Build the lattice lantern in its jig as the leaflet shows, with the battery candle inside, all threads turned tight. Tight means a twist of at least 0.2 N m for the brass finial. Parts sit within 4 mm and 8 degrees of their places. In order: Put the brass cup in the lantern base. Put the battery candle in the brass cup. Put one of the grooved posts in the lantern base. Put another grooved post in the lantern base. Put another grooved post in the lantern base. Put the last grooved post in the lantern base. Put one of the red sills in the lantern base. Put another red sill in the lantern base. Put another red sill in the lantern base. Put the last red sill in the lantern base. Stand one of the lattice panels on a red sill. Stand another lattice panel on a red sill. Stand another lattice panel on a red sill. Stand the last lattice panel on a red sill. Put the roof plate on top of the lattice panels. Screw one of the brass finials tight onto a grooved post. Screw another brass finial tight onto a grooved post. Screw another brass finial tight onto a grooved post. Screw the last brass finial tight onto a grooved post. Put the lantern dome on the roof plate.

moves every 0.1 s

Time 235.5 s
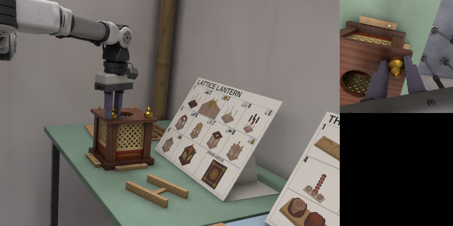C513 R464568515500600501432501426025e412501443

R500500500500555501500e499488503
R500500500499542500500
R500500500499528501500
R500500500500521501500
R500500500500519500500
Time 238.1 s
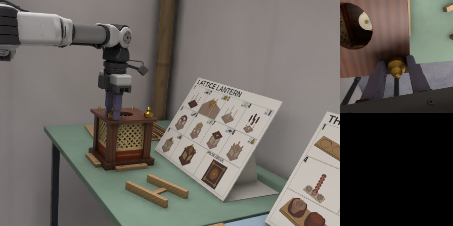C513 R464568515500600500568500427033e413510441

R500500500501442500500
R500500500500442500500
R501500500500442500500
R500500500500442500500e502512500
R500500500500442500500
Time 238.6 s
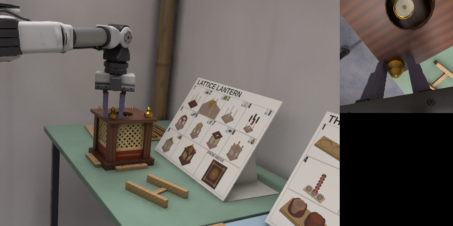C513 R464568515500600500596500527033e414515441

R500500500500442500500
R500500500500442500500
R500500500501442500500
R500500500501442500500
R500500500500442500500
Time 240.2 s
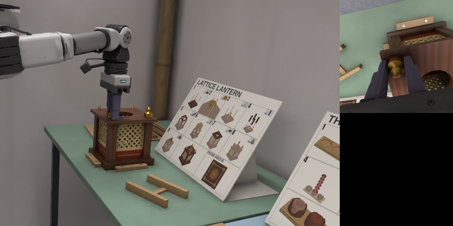C513 R464568515500600501449500586025e415523441

hold
R500500500500504500494
R500500500500524500500
R500500500500546501500
R500500500500556501500e501495501
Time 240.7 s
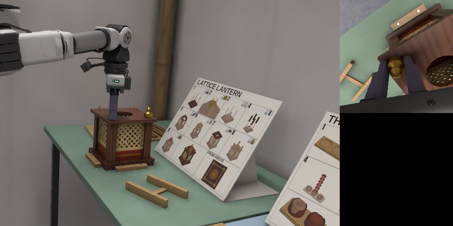C513 R464568515500600500493500600025e414521441

R500500500500558501500
R500500500500559500500
R500500500500559500500
R500500500500558500500
R500500500500558501500
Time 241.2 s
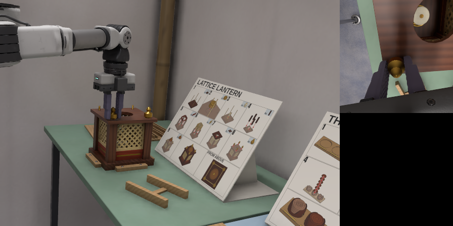C513 R464568515500600500586499552025e414517441

R500500500500558501500
R500500500500559501500
R500500500499559501500e500492500
R500500500499558501500
R500500501500558500500
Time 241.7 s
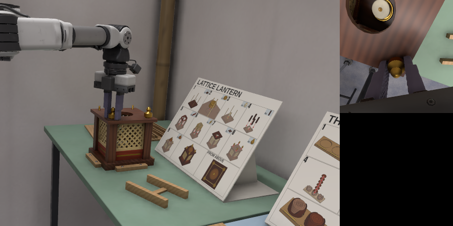C513 R464568515500600500585500447025e413512441

R500500501500559500500
R500500500500559500500
R500500500500558500500
R500500500500558501500
R500500500500559501500e500490502
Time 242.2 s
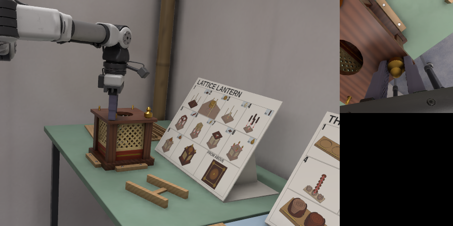C513 R464569515500600500492500400025e412505442

R500500500500559500500
R500500500500558500500
R500500500500558501500
R500500500500559501500
R500500500500559501500
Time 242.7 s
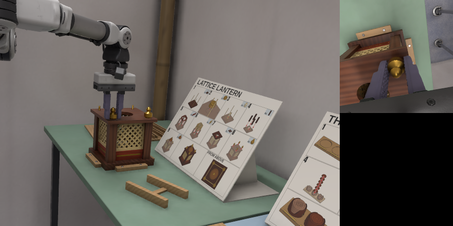C513 R464569515500600501407500462025e412498443

R500500500499554501500e500487504
R500500500499534501500
hold
R500500500500502500500
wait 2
R500500500500499500510
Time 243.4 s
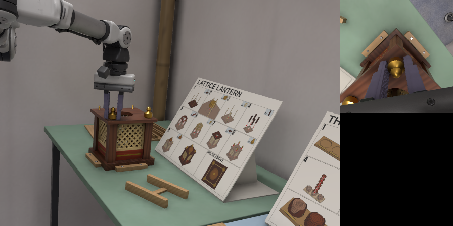C513 R464569515500600500400500503025e411495444

R500500500500499500508
R500500500500498500500
R500500500500494500500
R500500500500475500500
R500500500500454500500
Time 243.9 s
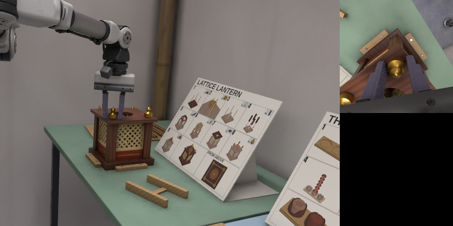C513 R464569515500600500401500485033e412496444

R500500500500444500500
R500500500500442500500
R500500500500442500500e501517495
R500500500500442500500
R500501500501442500500
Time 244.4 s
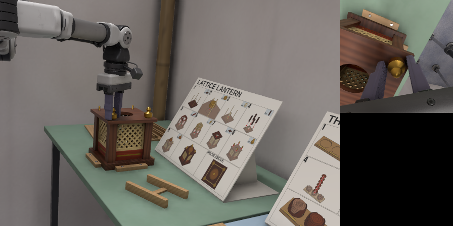C513 R464568515500600500466500406033e413504442

R500501500501442500500
R500500500500441499500
R500500500500441499500
R500500500500442500500e502513499
R500500500500442500500
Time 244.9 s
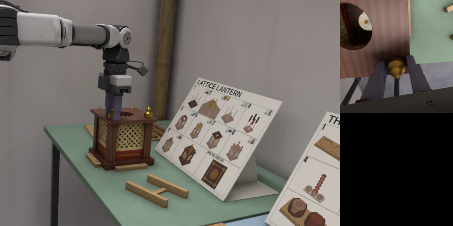C513 R464569515500600500560500420033e413510441

R500500500500442500500
R500500500500442500500
R500500500500442500500
R500500500500442500500
R500500500500442500500
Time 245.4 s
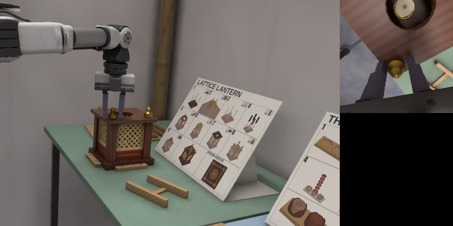C513 R464569515500600500596500527033e414515441

R500500500501441500500e501512500
R500500500501441500500
R500500500500442500500
R500500500500442499500
R500500500500442499500
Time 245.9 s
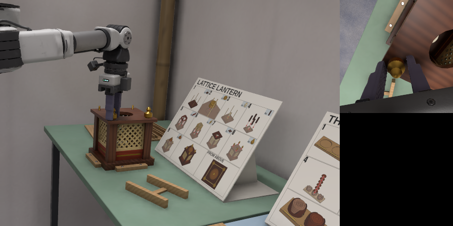C513 R464569515500600500531500595033e414520441

R500500500500442500500
R500500500500446500500e502507501
R500500500500466500500
R500500500
R500500500500498500500
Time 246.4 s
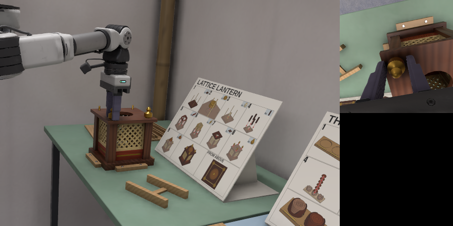C513 R464569515500600500449500586033e415523441

hold
hold
R500500500500500500487
hold
hold
hold
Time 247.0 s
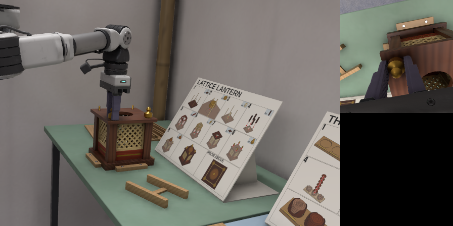C513 R464569515500600500448500586025e415523441

hold
hold
R500500500500504500494
R500500500500522500500
R500500500500541500500
R500500500500550501500
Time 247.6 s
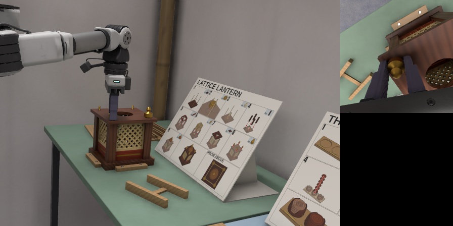C513 R464569515500600500487500599025e414521441

R500500500500552501500e501495501
R500500500500552500500
R500500500500552500500
R500500500500552500500
R500500500500552501500
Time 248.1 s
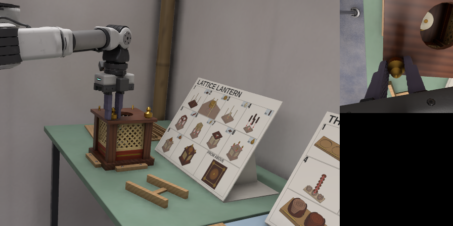C513 R464569515500600500575499566025e414518441

R500500500500551501500
R500500500499551500500
R500500500499552500500e500495500
R500500500500552501500
R500500500500552501500
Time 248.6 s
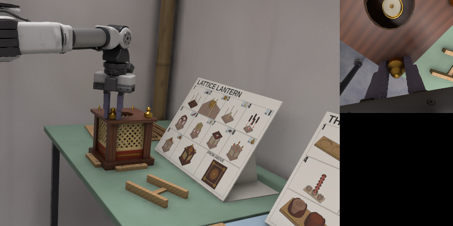C513 R464569515500600500597500475025e414515441

R500500500500552500500
R500500500500552500500
R500500500500550501500
R500500500500541501500
R500500500500531500500
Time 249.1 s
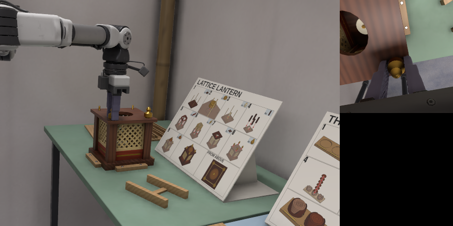C513 R464569515500600500544500410025e413509441

R500500500500527500500
R500500500500526500500
R500500500500526500500
R500500500500526500500
R500500500500526501500
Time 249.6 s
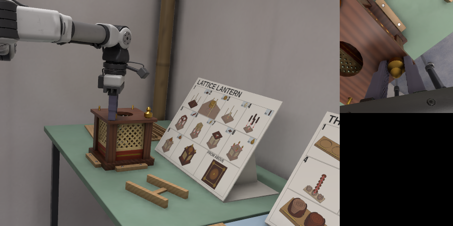C513 R464569515500600500496500400025e413506442

R500500500500526501500
R500500500500526500500
R500500500500525500500e500497501
R500500500500525500500
R500500500500525500500
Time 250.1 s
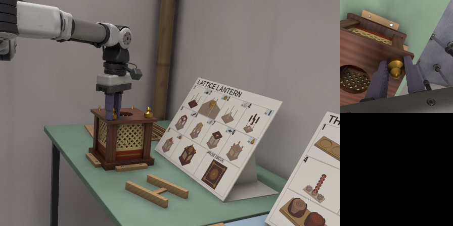C513 R464569515500600500454500411025e412504442

R500500500500519500500
R500500500500497500500
hold
hold
hold
hold
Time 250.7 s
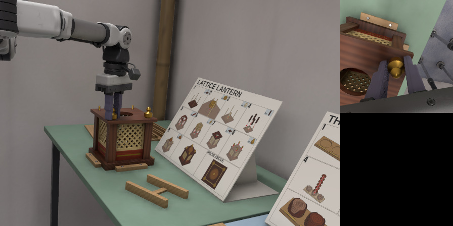C513 R464569515500600500448500414025e412503442

R500500500500504500500
R500500500500507500500
R500500500500506500500
hold
hold
R500500500500501500517
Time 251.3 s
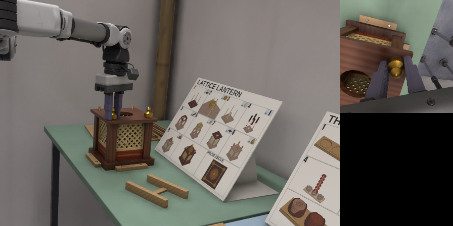C513 R464569515500600500443500418025e412502442

hold
hold
hold
hold
hold
R500498500
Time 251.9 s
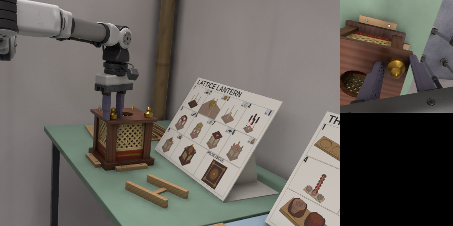C513 R464569515500600500442500418042e412502442

R500488500
R500477500
R499467503500498500500
R498462509500493500500
R494470524500483500500
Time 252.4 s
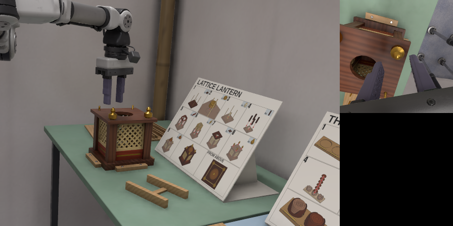C513 R464555517500600500446501416042e411496444

R491484538500473500500
R489500546500467500500
R488512549500465500500e543511522
R488517549500465500500
R488517548500465500500
